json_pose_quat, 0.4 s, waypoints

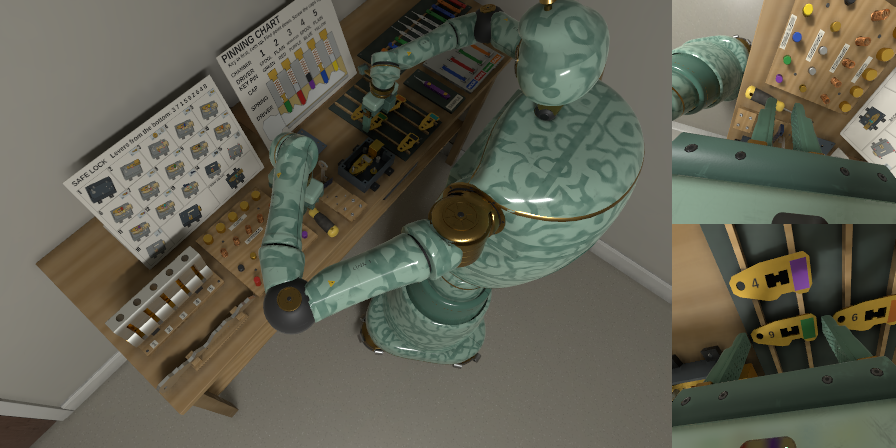R 462 -144 891, 1 -1 -100, -2 -100 1, 88. L 380 304 1048, 0 0 -100, 99 16 0, 20. Base. Camera 28 653 1950, 25 -37 -89, -78 -63 4
{"right": {"position": [0.462, -0.144, 0.891], "rotation": [0.003, 1.000, -0.008, 0.003], "gripper": 0.088}, "left": {"position": [0.380, 0.304, 1.048], "rotation": [0.000, 0.648, 0.762, 0.003], "gripper": 0.020}, "base": [0.000, 0.000, 0.000]}

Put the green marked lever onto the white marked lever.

{"right": {"position": [0.462, -0.144, 0.887], "rotation": [0.003, 1.000, -0.009, 0.003]}}
